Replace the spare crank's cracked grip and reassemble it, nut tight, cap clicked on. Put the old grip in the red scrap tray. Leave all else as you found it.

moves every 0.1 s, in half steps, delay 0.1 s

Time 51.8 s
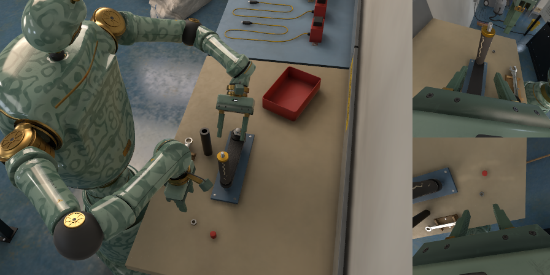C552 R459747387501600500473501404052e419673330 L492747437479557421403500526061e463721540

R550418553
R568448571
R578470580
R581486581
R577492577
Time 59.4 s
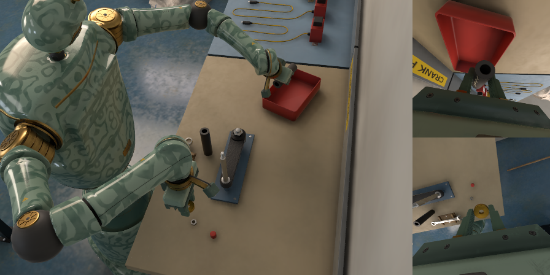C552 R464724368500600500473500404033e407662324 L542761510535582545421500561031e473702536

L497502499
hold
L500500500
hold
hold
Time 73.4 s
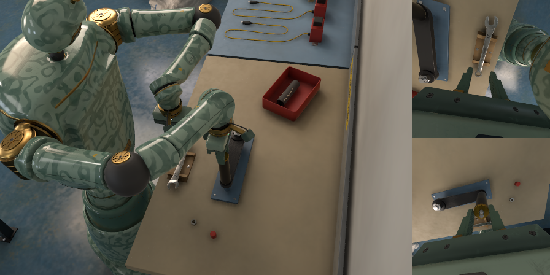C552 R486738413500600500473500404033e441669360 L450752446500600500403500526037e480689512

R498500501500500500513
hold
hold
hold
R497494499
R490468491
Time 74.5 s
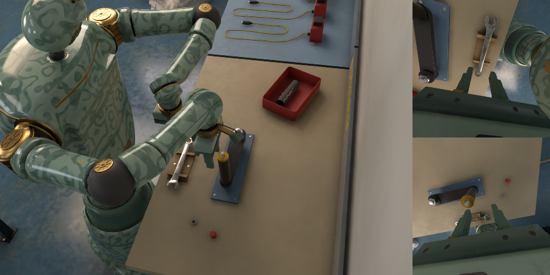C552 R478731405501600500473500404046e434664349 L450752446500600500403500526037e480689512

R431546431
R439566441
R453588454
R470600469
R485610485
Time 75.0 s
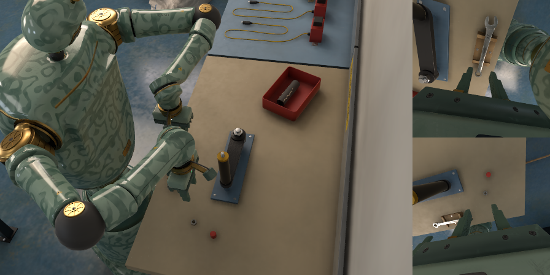C552 R461745389500600500473501404046e421671332 L450752446500600500403500526037e480689512

R494608496500500500497
R498594501500500500497
R500576500
R500542500499500498500
hold
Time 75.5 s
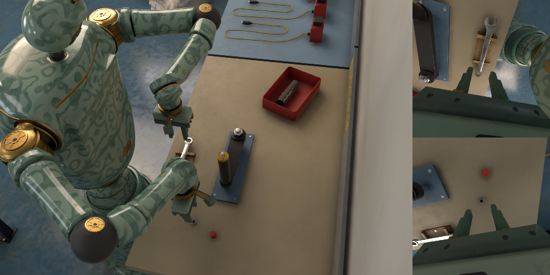C552 R459771387499600500473500404043e423686332 L450752446500600500403500526037e480689512

R498500501
hold
R500500500
hold
hold
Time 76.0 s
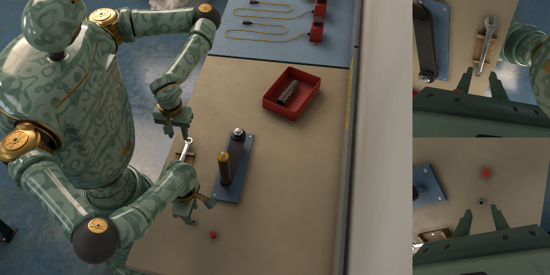C552 R459773387500600500473500404043e424687332 L450752446500600500403500526037e480689512

hold
R498528501500500500492 L497534499
R498554501500500500491 L496572500
R498558501 L494596500
R500544500 L496598500
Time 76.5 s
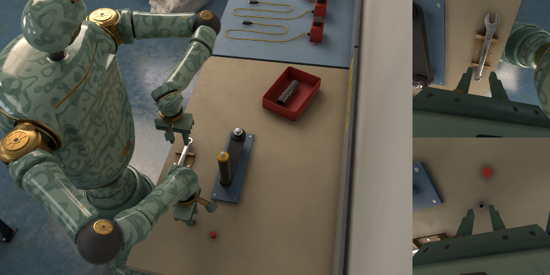C552 R458781387500600500473500404034e425690333 L450761446500600500403500526037e479695512

R500524500 L494584500499502498500
L496566500e484556502
L498552501
L499544503
L501526502
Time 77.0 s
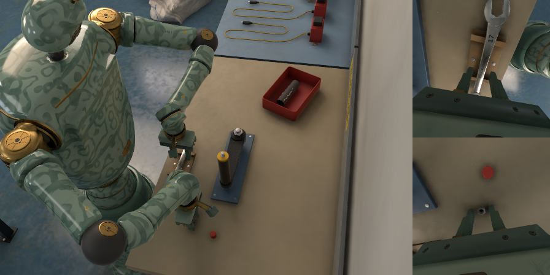C552 R458785387500600500473500404034e425694334 L449781446500600500404500527037e476711512

L500508500
hold
hold
hold
R500500500500500500466 L500500500500500500462
hold
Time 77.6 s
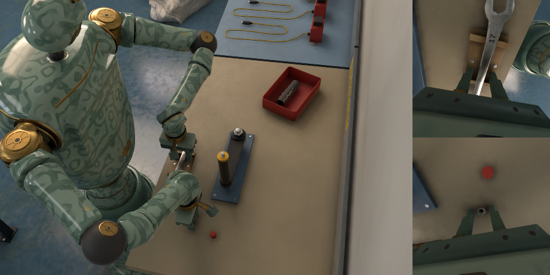C552 R458785387500600500473500404034e425694334 L449783446500600500404500527035e475713512

hold
hold
R498484501 L498482501
R498456501 L498454501
R498428501 L501434502500492500500
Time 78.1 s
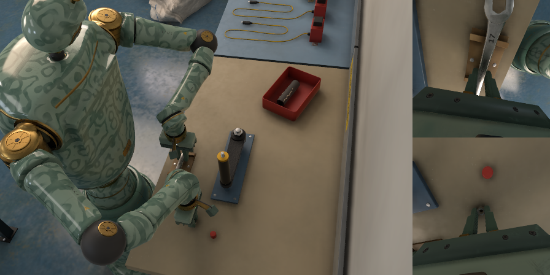C552 R458783387500600500473500404016e425694334 L449781446500600500404500527016e475713512

R498408501 L504430505500482500500
R498400501 L508438510500472500500
R498394501 L511446511500464500500
R498394501 L512454513500460500500
R498396501 L512458513500460500500
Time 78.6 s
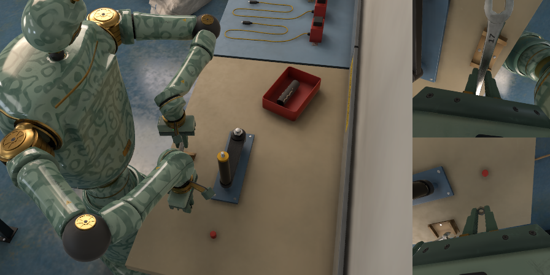C552 R458758387501600500473501404016e422679331 L451765448500600500400500504016e478699514

R506398508499498503500 L512458513500460500500e502466516
R517400519499494503500 L514458514500460500500
R534416536500488500500 L514458514500460500500
R552434552500482500500 L512456513500460500500
R563454565500480500500 L512458513499460498500
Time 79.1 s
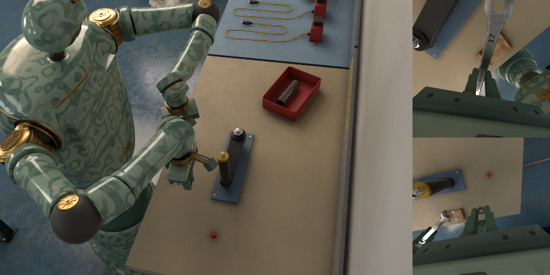C552 R464733392500600500479500402016e421665334 L455754451500600500406500467016e479689518

R568472571500478500500 L514458514499462498500
R572480574501476497500 L514458514500460500500
R572484574501476497500 L512456513498460501500
R557496561501480497500 L512458513498460501500
R538518539499486498500 L512458513500460500500
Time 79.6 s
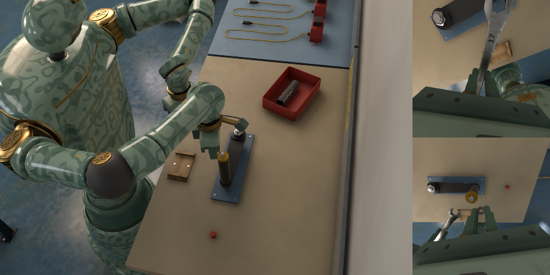C552 R482727410499600500499500400016e436661354 L458743455500600500423500436016e478678523

R518526518 L512456513500460500500
R506516504 L512456513500460500500
R500504500502500499500 L512456513500460500500e488470518
L512458513500460500500e486468519
L512458513499462498500e485466515
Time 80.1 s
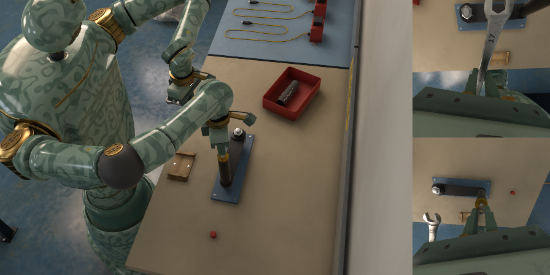C552 R486730414500600500504500400016e440663360 L462732458500600500452500412016e475668529

R499500498 L512458513499462498500
L512460513500464500500
L509466511500468500500
L506476508500478500500
L503488503
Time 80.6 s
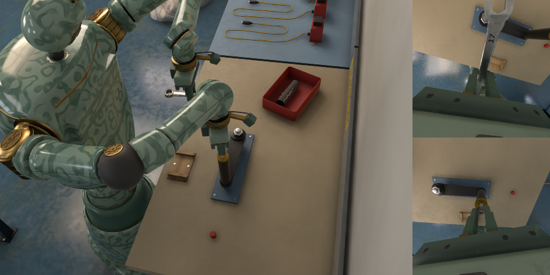C552 R486730414500600500504500400016e440664360 L465722461500600500483500402016e471659533

hold
hold
hold
hold
R498504501
R500512500
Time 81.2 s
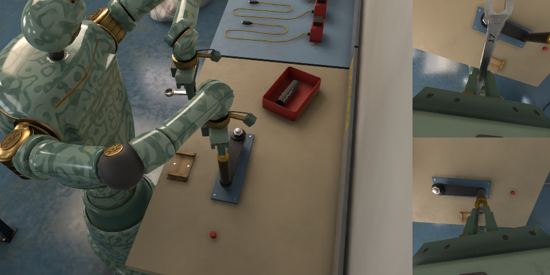C552 R486730413500600500504500400016e440663360 L465722461500600500484500401016e470658534

R500516500
R498514501
R498514501
R497512499
R497508499
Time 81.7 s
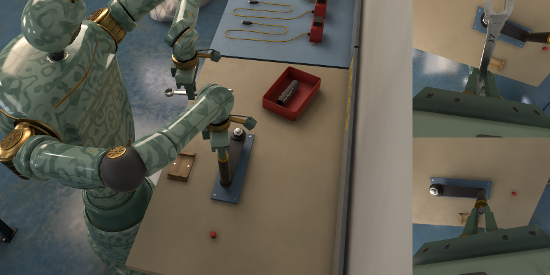C552 R486734413500600500504500400016e440666360 L465722461500600500484500401016e470658534

R498502501
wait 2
R498500501500546500500
R498500501500592500500
R498500501501612502500
R498500501503614501500
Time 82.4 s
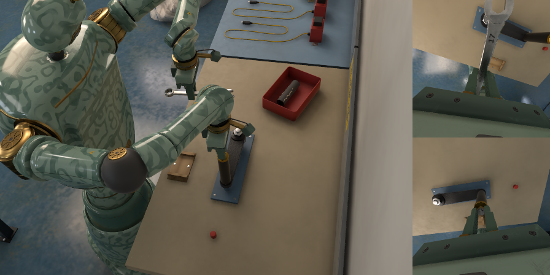C552 R486735413500600500472500404016e440666360 L465722461500600500484500401016e470658534

R498500501502614499500e502516495
R498500501502614499500
R498500501503614501500
R498500501503614501500
R498500501500614500500
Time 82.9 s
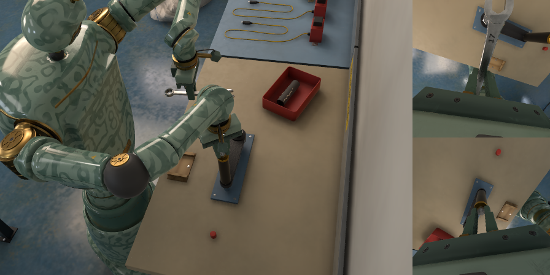C552 R486735413500600500403500475016e441670359 L465722461500600500484500401016e470658534

R498500501500614500500
R498500501501616502500e503522497
R498500501503614501500
R498500501502614499500
R498500501500612500500
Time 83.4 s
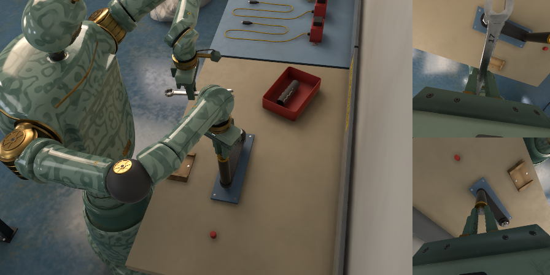C552 R486735413500600500430500571016e441674358 L465722461500600500484500401016e470658534

R498500501501614502500
R498500501501614502500
R498500501501616502500
R498500501502614499500
R498500501502612499500e501528497
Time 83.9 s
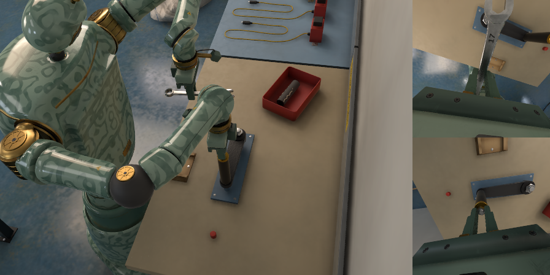C552 R486735413500600500526500596016e442678357 L465722461500600500484500401016e470658534

R498500501501614502500
R498500501501614502500
R498500501503616501500
R498500501503614501500
R498500501501614502500
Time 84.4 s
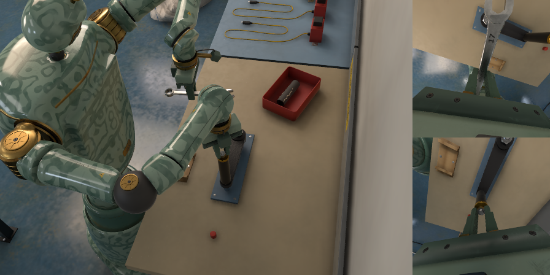C552 R486735413500600500596500527016e442684357 L465722461500600500484500401016e470658534

R498500501501614502500
R498500501501606502500
R498500501501568502500
R498500501500526500500
hold
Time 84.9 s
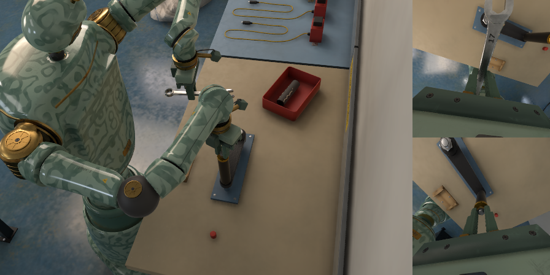C552 R486735413500600500580500440016e442690358 L465722461500600500484500401016e470658534

hold
R498500501500500500510
R500500500500492500509
R500498500500454500500
R500498500500414500500
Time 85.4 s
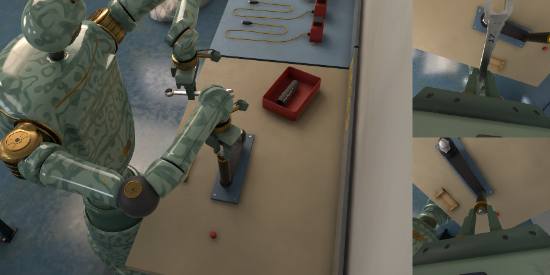C552 R486735414500600500580500440025e442690358 L465722461500600500484500401016e470658534

R500498500500394500500e498484496
R498498501500390500500
R497498499499388498500
R500498500501390497500
R500498500500392500500
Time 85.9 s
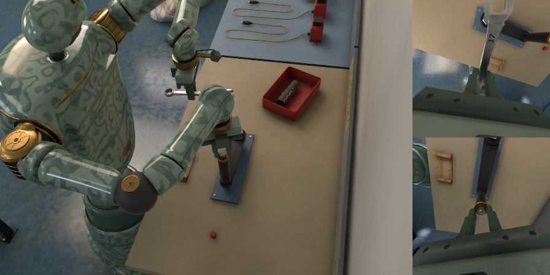C552 R486735413500600500596500526025e442685357 L465722461500600500484500401016e470658534

R500500500500390500500
R498500501499390498500
R498498501499388498500
R497498499500390500500
R500498500500390500500
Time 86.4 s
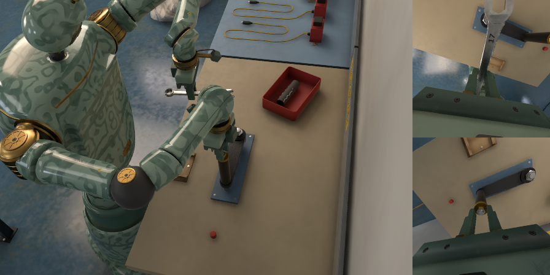C552 R486735414500600500530500595025e442679357 L465722461500600500484500401016e470658534

R500498500500390500500
R500498500499390498500
R498500501499388498500
R498498501500388500500
R498498501500388500500
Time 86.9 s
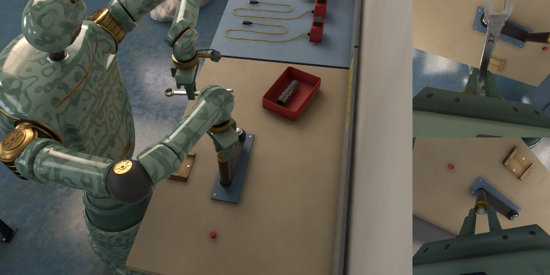C552 R486735413500600500436500577025e441674358 L465722461500600500484500401016e470658534

R500498500500388500500
R500500500500390500500
R499500498499390498500
R500498500499390498500
R498498501500392500500
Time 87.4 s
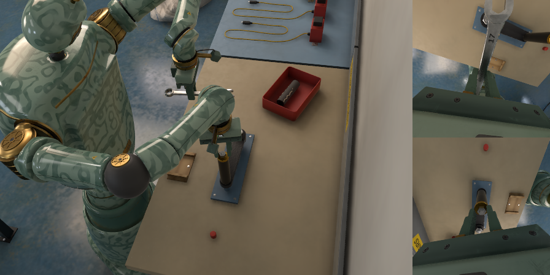C552 R486735413500600500401500486025e441670359 L465722461500600500484500401016e470658534

R498498501500388500500
R497498499500388500500
R500500500497388499500
R500500500499396498500
R498498501500434500500
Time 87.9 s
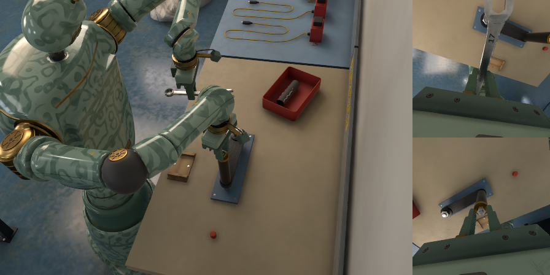C552 R486735413500600500459500409025e440667360 L465722461500600500484500401016e470658534

hold
hold
R500500500500500500475
hold
hold
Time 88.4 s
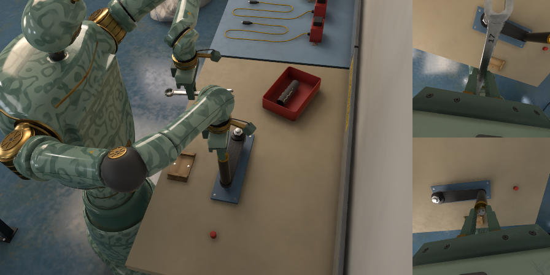C552 R486735413500600500487500401016e440666360 L465722461500600500484500401016e470658534

hold
R500500500500508500500e500510496
R498500501500546500500
R498500501500586500500
R498500501500606500500
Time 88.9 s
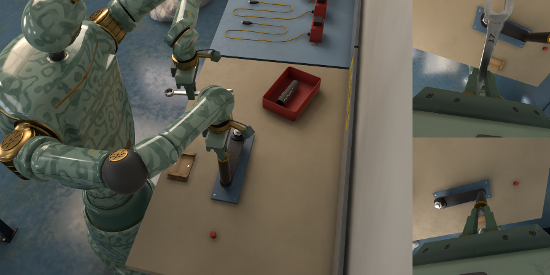C552 R486735413500600500466500406016e441667360 L465722461500600500484500401016e470658534

R498500501500610500500
R498500501502610499500
R498500501502610499500
R501500502503610501500
R501500502503610501500
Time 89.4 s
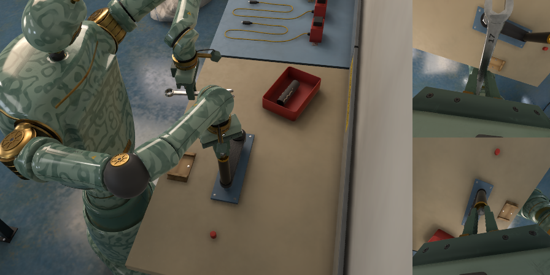C552 R486735413500600500402500478016e441670359 L465722461500600500484500401016e470658534

R501500502500610500500
R501500502500612500500
R501500502502610499500
R501500502502610499500e503522497
R501500502500610500500
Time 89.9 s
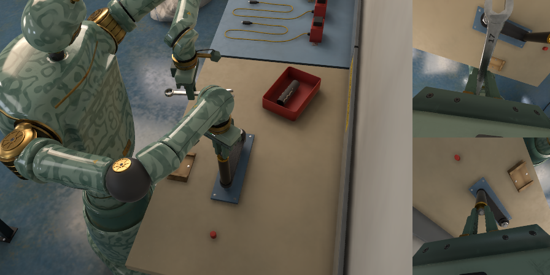C552 R486735413500600500429500571016e441673358 L465722461500600500484500401016e470658534

R501500502500612500500
R501500502502612499500
R501500502502610499500
R500500500500610500500
R500500500500610500500
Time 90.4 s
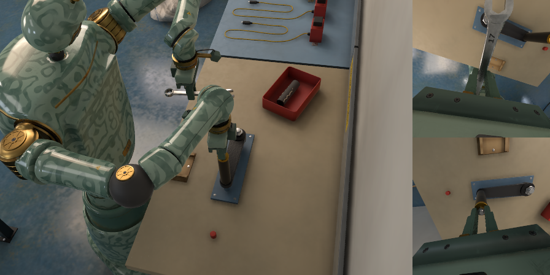C552 R486735413500600500522500597016e442677357 L465722461500600500484500401016e470658534

R500500500502610499500
R500500500502610499500e502528499
R500500500501610502500
R500500500501612502500
R500500500500612500500
